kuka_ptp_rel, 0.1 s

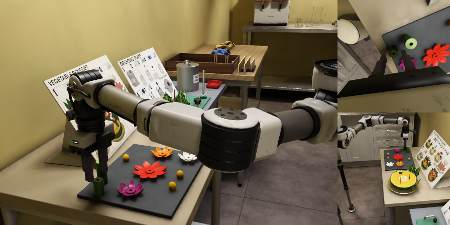R joints -69 95 86 86 85 94 164, 757 244 77, 1 -1 -100, -3 -100 1, 42. Torso joints 572. Base. Camera 255 797 494, 44 -83 -34, -89 -46 -2

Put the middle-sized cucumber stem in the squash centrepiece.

PTP_REL {A1 -0.09, A2 -0.62, A3 0.64, A4 0.37, A5 0.59, A6 -0.68, A7 -0.70}
